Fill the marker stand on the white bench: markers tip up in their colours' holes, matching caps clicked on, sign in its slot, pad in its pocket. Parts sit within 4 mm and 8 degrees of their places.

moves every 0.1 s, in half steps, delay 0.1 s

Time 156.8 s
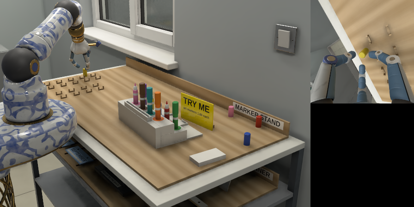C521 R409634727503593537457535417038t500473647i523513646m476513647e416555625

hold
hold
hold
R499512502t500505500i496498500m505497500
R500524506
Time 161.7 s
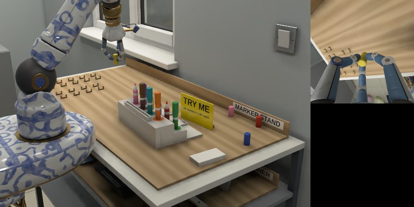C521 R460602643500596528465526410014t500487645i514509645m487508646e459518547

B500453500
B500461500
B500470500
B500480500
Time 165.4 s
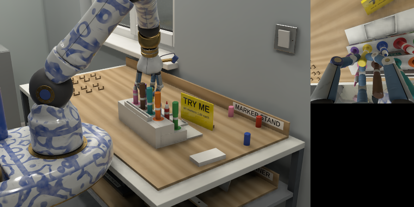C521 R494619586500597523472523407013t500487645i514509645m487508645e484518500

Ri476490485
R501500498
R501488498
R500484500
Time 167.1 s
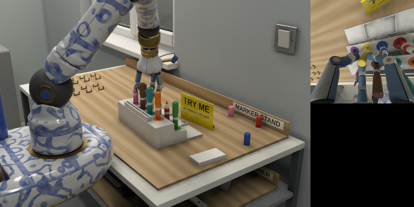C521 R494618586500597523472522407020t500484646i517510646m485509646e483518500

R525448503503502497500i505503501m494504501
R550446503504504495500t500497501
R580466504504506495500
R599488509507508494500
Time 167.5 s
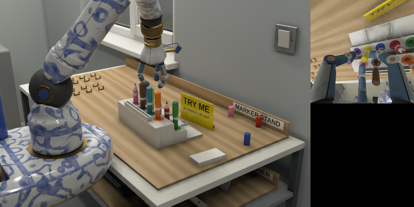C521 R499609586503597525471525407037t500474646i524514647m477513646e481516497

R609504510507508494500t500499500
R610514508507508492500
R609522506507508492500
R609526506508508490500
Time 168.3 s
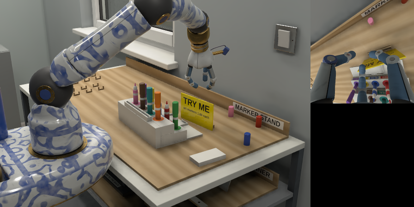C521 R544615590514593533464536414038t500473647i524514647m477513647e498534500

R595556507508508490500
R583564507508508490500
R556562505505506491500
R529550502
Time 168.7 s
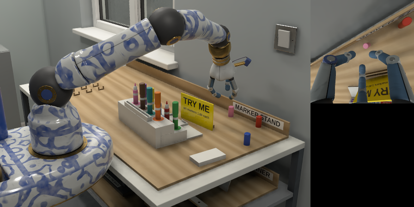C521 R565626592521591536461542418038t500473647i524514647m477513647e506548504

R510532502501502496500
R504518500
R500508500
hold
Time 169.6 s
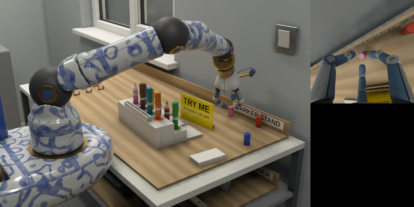C521 R569635592524590537461544419038t500473647i524514647m477513647e508553506

R500534511t500505500i495497500m505497500
R502532507t500505500i495497500m505498500
R502522505t500505500i495497500m505498500
R503514503t500505500i495497500m505497500
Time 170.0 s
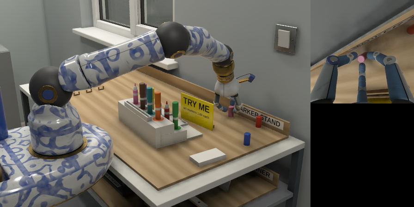C521 R569641594524590537461544419026t500479647i518511647m482510647e509556508

Rt500505500i495497500m505497500
R500502500t500501499i498499499m501499499
Rt500508496i490494495m510495495
Rt500515492i481489488m518490488
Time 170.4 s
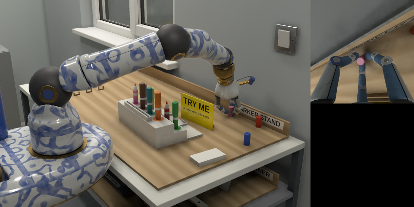C521 R569642594524590537461544419019t500482647i515509648m485508647e509558508

Rt500520489i476487483m524487484
Rt500519490i477487484m523488485
hold
R500498500t500517491i478487485
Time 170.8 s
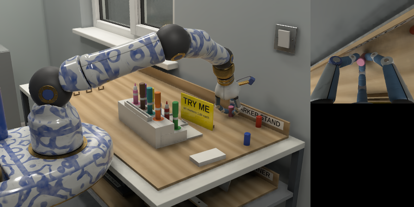C521 R569643594524590537461544419015t500484646i513508646m487507646e509558508

R499488497
R495474496500498500500
R486452491498494499500
R477438487497492501500
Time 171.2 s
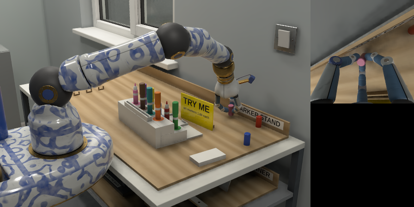C521 R569640594524590538461544419014t500485646i513508646m487508646e509556507

R459426485495488502500
R442422483495486502500
R426426486495484502500
R417436489493484502500
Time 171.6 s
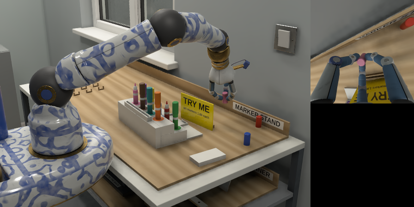C521 R560625591520591537468542415014t500485646i513508646m487508646e505545501

R409446492492484504500e461438479
R405452493494484504500e460442481
R403458492494484504500
R400462493492484504500
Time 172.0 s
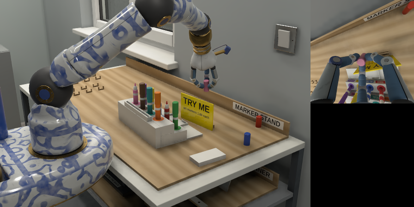C521 R539612588515592535478538410014t500485645i513508646m487508646e494529495

R397466496492484504500
R396470498494482504500
R397472496494482504500
R397472496494484504500
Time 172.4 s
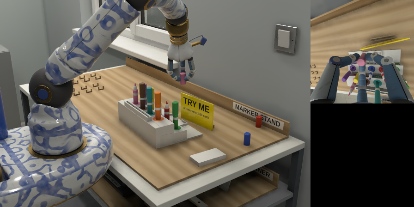C521 R518605587510594532489533406014t500485645i513508646m487508646e485520492

R397474496494484504500
R396478498494484504500
R397482496492484504500
R399488497492484504500
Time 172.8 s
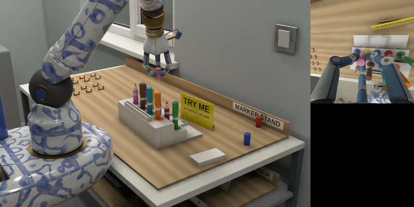C521 R498600586506595530498530405014t500485645i513508646m487508646e479514491

R420500498494488504500
R448510498499492504500
R475514499
R492510499
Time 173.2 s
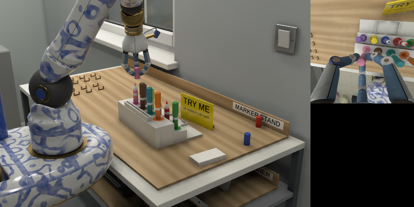C521 R481599585502596527506527404014t500485645i513508646m487508646e474511492

R499506502499500502500
hold
hold
hold
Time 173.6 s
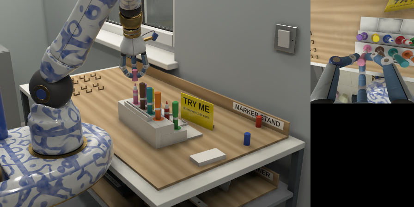C521 R480601585501596527507526404014t500485645i513508646m487508646e474511492

R500500500
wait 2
R498510499504500500500
R496520499511500500500
R497526497509500499500
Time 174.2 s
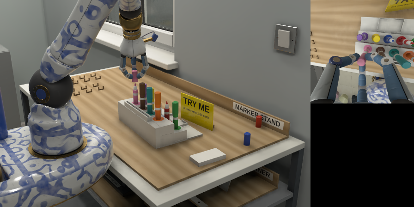C521 R480603585501596529507529404014t500485645i513508646m487508646e474511492

R499526497504500500500
R500526500
R498524499
R500520500
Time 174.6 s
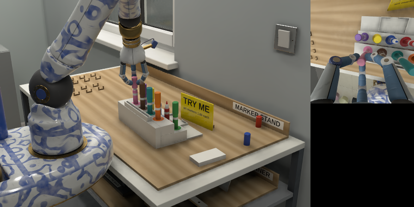C521 R480608585501595532507532405014t500485645i513508646m487508646e475512492

R500518500
hold
hold
R500500500m522490486
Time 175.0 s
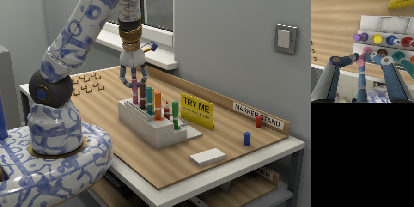C521 R480610585501595532507532405014t500484646i513507645m487507645e476512493

R500488500
R500482500
R500482500t500512494i484491490m516493491e489494496
Ri484491491m516493492e490494498
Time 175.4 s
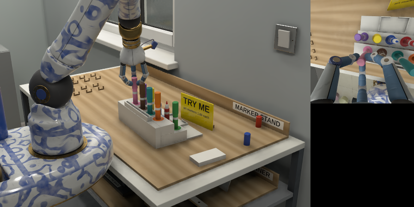C521 R480608585501595532507532405014t500484646i513507646m487507645e475512492

R500496500
hold
hold
hold
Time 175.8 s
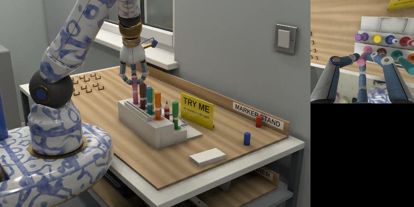C521 R480607585501595532507532405015t500484645i514508646m487508646e474511492

R500510500t500509496i487493493m512493493
R500520500t500503499i495498498m504498498
R500516500t500499500i501500500m499500500
Rt500499500i501500500m499501500
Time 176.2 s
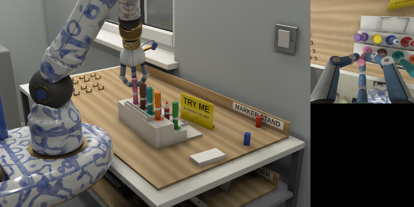C521 R480610585501595532507532405017t500483646i515508646m486509646e475512493

R500498500t500498500i502501500m499501500
R500494500t500498500m498502500
R500482496t500494500i505503500m494504500
R500466487500504500500t500492500i507504500m492504500
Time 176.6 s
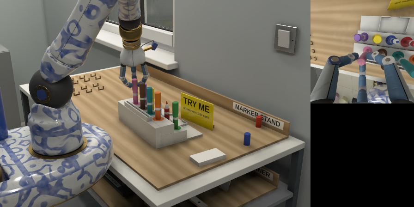C521 R480608585501595532507532405023t500480646i517510646m483510646e474511492

R512450479502514501500e481492459
R526440475504522501500e490500447
R553448473505530504500e495504451
R574462474505536504500e493502466
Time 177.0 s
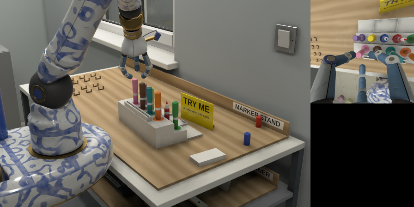C521 R484598580504594534495534406037t500474646i523513646m477513646e471510485

R587480479505538504500e498502482
R592492481505538504500e503502492
R594502483506538502500
R593508485506538502500
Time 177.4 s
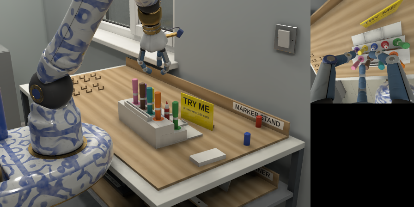C521 R503594576510593535469537412037t500474646i523513647m477514646e471511480

R593512490506538502500
R595516490506536502500
R593518490506538502500
R591520491506538502500
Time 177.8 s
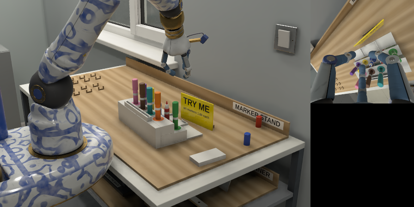C521 R523597573517592535445538426037t500474646i523513647m477514646e476514482

R592522493506538502500
R592524493506538502500
R592526493506538500500
R590528493506538500500
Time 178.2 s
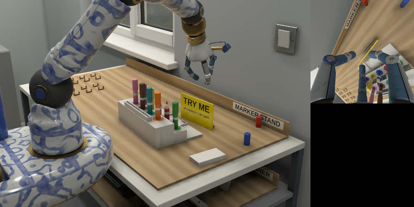C521 R543602572523592533426538445037t500474646i523513647m477514646e483518486

R590530493506538502500
R590532493506538502500
R588538494506538502500
R585542495506538502500
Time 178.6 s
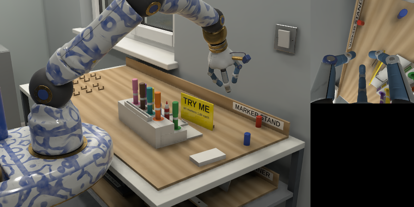C521 R562609570529591529413538470037t500474646i523513647m477514646e491526492

R583548494506538500500
R579554495506538500500
R567564497506536502500
R556572497506536502500
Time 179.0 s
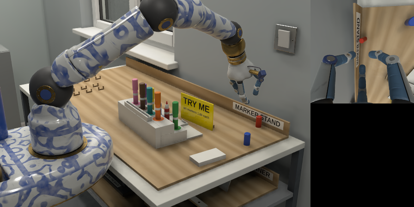C521 R579620568534591524407536496037t500474646i523513647m477513646e500536499

R537564499504528501500
R517550500503518499500
R506532502501510498500
R501518503
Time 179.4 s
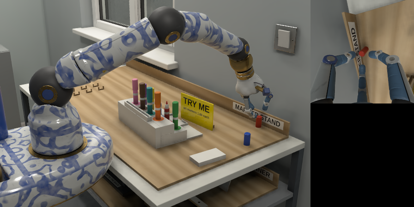C521 R586633568537591520407535514037t500474646i523513647m477513646e505546505

hold
R500502500
hold
hold
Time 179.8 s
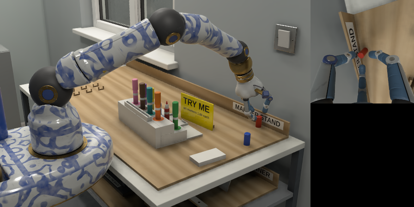C521 R586634568537591519407535514037t500474646i523513647m477514646e505547506

hold
R494506500t500501500i499500500
R492516499t500504499i493496498m506496498
R497528501500502500500t500501500i498499500m501499500
R505538504t500502500i496498499m504498499
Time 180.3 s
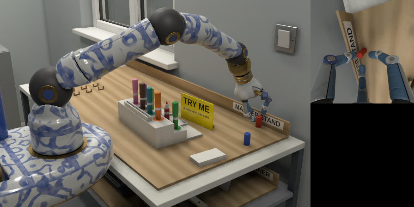C521 R585636568537591520407535514035t500475646i522512646m478513646e505547506

R509532505t500509497i489494495m511494495
R509520505t500501500i498499500m501499500
R507510505t500504499i495497498m505497498
R508504503t500496502i507504503m494503503
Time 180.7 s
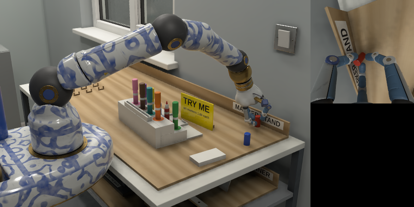C521 R587642569537591519408535515020t500480645i514508643m485509644e507551508

hold
Rm495503503
Rm498501501
hold
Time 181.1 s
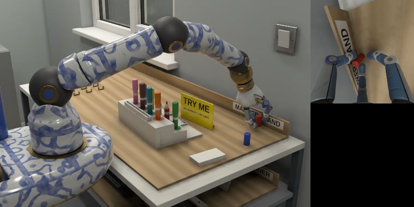C521 R588643569537591519408535515030t500477646i520511646m480512646e507553509

Rt500508501i495497501m505497501
Rt500509500m508495499
Rt500510499i495497501m508495498
Rt500513497i495497501m510494496
Rt500512497i494497500m511493495
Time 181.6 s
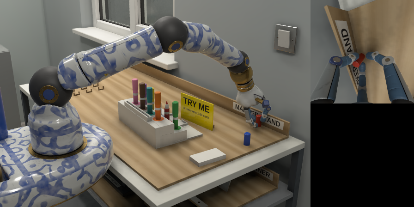C521 R588643569538591519408535515020t500483647i516509647m484510647e507552509

Rt500512497i493496499
Rt500514495
hold
Rt500512495m509490494
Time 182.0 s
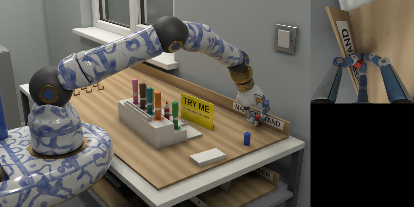C521 R588642569538591519408535515012t500488648i509506647m485513647e507552509

Rt500510496m509488494
R499504502
hold
hold
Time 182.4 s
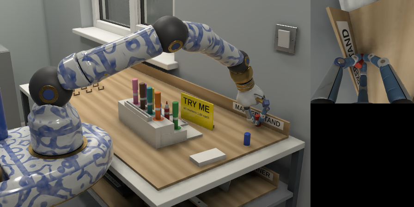C521 R588642569538591519408535515011t500489648i508505647m485513647e507552509

R497500501
R496494500
R494484498
R492470497
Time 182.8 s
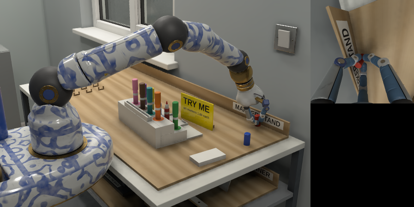C521 R587642569538591519408535515011t500490648i508505647m484514648e507552509

R485450494499502502500
R473436492499504502500
R452426491499506502500
R435424491499508504500
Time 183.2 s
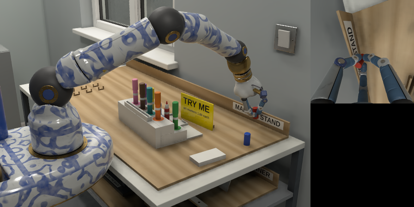C521 R584632568537591519408535516011t500490648i508505647m484514648e504544506

R419430489499508504500
R410442490499508504500
R403452492498510506500
R398460492498510506500
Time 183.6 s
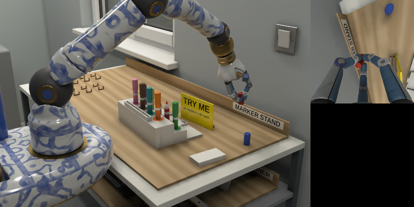C521 R568618566537591516408534522011t500490648i508505647m484514648e492527503

R396468494498508506500
R394472493498508506500
R393478495498508506500
R391480494499508504500
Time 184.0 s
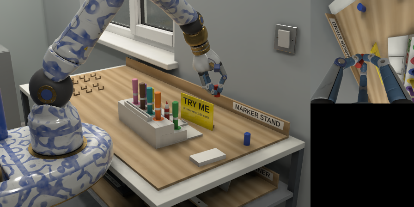C521 R546610564536592513409531528011t500490648i508505647m484514648e476513502

R391484494499510504500
R392486492498510506500
R391490494498508506500
R395498496498508506500
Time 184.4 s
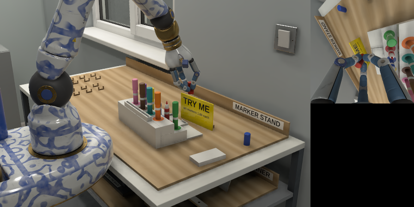C521 R524606563535593510411530533011t500490648i508505647m484514648e459504502

R420508496499506504500
R449518498499504504500
R475518499
R491512501
